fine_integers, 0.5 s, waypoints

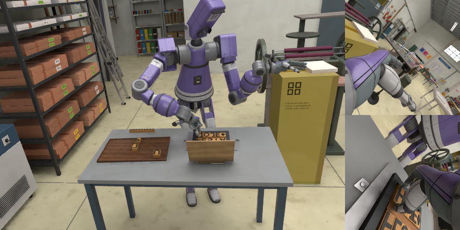R 333 -62 40, 11 43 -90, -97 25 0, 29, tips 15 16 124, 15 75 125, 7 45 63, -10 43 56. L 389 509 387, 71 69 -14, 69 -72 -6, 96, tips 15 12 123, 21 -106 124, 4 -106 125, -13 -107 122. Base. Camera 1723 -324 820, -91 7 -42, 12 99 -9
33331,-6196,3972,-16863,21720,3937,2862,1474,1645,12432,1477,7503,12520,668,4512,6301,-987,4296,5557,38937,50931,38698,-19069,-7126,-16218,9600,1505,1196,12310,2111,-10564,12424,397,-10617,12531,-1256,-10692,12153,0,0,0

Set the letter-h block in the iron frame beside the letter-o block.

33810,-6341,3785,-16861,21720,3936,1358,1468,2051,12431,1574,7111,12520,670,4519,6301,-985,4300,5549,38939,50933,38698,-19068,-7126,-16218,9600,1503,1195,12310,2112,-10563,12425,397,-10617,12530,-1257,-10692,12153,5,11,-1
